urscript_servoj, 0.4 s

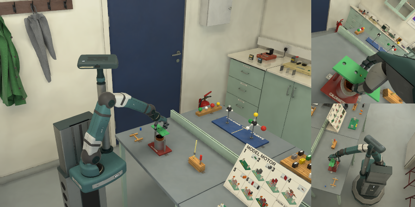R joints -91 17 108 18 11, 32 564 166, -12 1 -99, 15 99 0, 53, tips 15 10 124, 24 77 125, 6 77 125. Torso joints 584. Base. Camera 1348 -634 1281, -67 59 -46, 65 76 1
servoj([-1.5818, 0.2901, 1.8836, 0.3156, 0.1997])
rq_move(115)
set_thumb([0.015, 0.010, 0.124])
set_index([0.024, 0.077, 0.125])
set_middle([0.006, 0.077, 0.125])
set_torso([0.584])
set_base([0.000, 0.000, 0.0000])

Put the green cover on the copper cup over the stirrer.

servoj([-1.5793, 0.3394, 1.9168, 0.2358, 0.1918])
rq_move(155)
set_thumb([0.016, 0.031, 0.122])
set_index([0.024, 0.068, 0.124])
set_middle([0.007, 0.066, 0.122])
set_base([0.000, 0.000, -0.0003])
